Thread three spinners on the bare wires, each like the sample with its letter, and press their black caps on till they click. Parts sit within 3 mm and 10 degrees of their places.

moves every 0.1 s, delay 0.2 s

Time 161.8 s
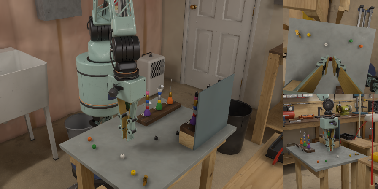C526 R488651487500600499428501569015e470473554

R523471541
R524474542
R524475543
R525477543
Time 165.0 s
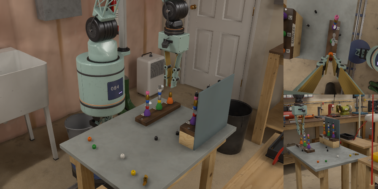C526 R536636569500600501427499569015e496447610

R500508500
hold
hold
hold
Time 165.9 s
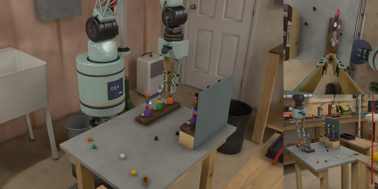C526 R536641569500600500427500569015e500450605

hold
hold
hold
hold
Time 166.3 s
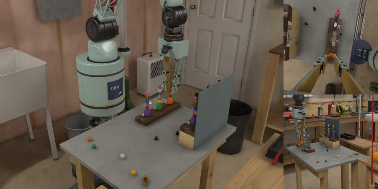C526 R536641569500600500427500569029e500450605

hold
hold
hold
hold
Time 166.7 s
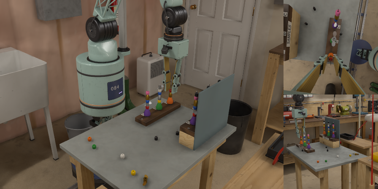C526 R536641569500600500427500569029e500450605

R500494500
R500486500
R500473500
R499463498
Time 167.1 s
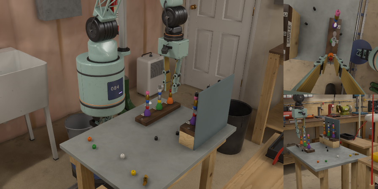C526 R536640569500600500427500569029e499449606

R497460492
R495464482
R490474469
R486483458
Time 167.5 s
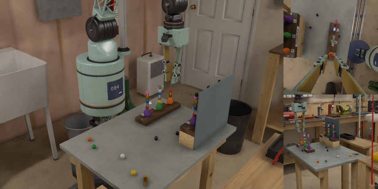C526 R536625568501600499427501569029e490443615

R484493451
R483501450
R483507449
R483510450
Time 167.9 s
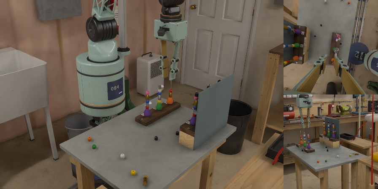C526 R530617552501600501427500569029e483442611

R483512451
R483513451
R484515450
R484517451
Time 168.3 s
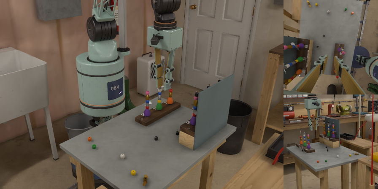C526 R523621530501600502427499569029e482448596

R483518452
R483518452
R484518451
R484520452
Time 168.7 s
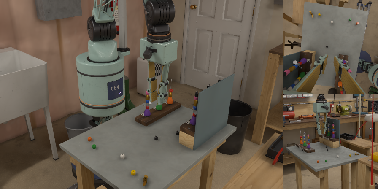C526 R515627509501600502427499569029e481456580

R484520453
R484520452
R484520452
R483521453
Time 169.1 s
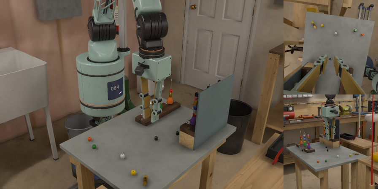C526 R508635489501600502427499569029e479467564

R483521453
R484521453
R485520456
R486518460
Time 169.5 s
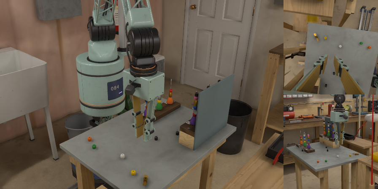C526 R501644468500600502427499569029e476479550

R489515468
R491512475
R494508483
R496505489
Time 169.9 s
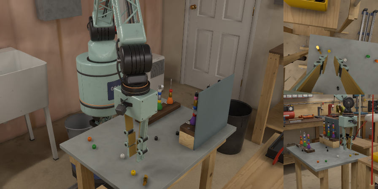C526 R495651451500600502427499569029e473492538

R498502495
hold
hold
hold
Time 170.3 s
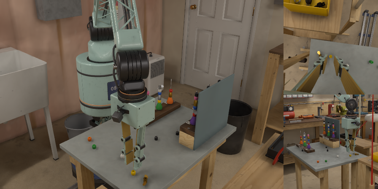C526 R494653446500600501427500569029e472495535

R500506500
R500513500
R500519500
R500520500
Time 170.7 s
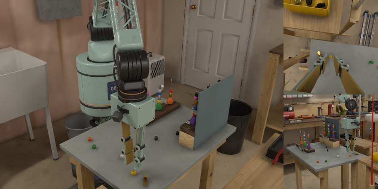C526 R494654446500600500427500569029e473495535

R500516500
R500511500
R500504500
hold
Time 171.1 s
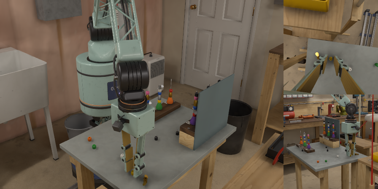C526 R494662446500600500427500569029e473500532

hold
R500500501500500500482
hold
R500500500
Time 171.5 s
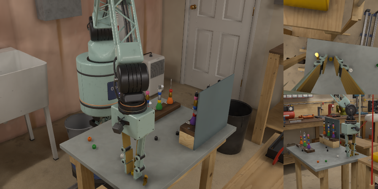C526 R494663446500600500427500569029e473500532

hold
hold
R500500500500500500495
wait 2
R500494500
R501487502
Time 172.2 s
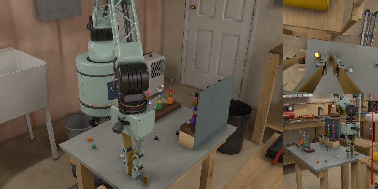C526 R494663446500600500427500569015e473500532

R503480512
R507477522
R511475532
R514475540
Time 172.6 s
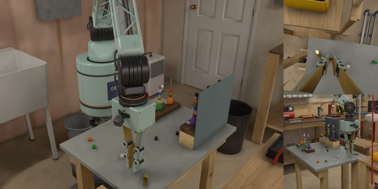C526 R495657449500600500427501569015e473496535

R515477544
R515479544
R515481545
R515481546
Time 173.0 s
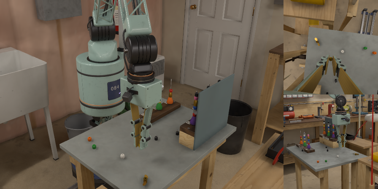C526 R501646467500600498427502569015e476481548

R516482546
R516483545
R516484545
R515484546
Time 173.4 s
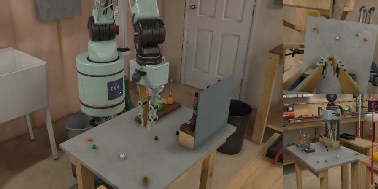C526 R508638487500600498427502569015e479469562

R516485547
R516486547
R516487547
R516488547
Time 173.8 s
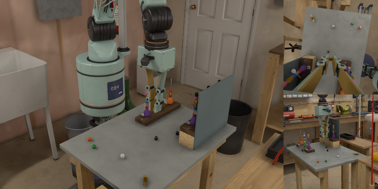C526 R515631507500600498428501569015e482459577

R516488547
R516489547
R516490548
R517491548
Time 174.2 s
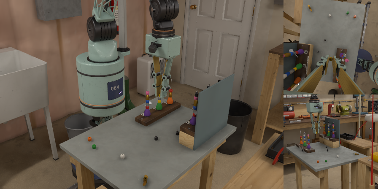C526 R522626528500600498428501569015e484450592

R517492548
R516494547
R515497544
R514498540
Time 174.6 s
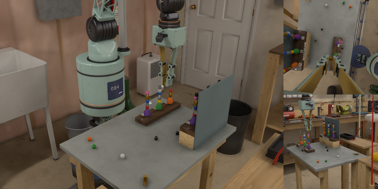C526 R529622549499600498427501569014e485444606

R512501533
R509502525
R506503516
R504502510
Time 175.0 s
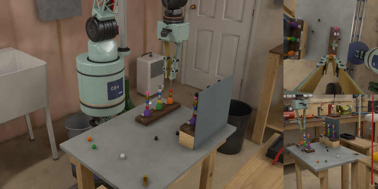C526 R535622566499600498427501569014e487441616

hold
hold
hold
hold
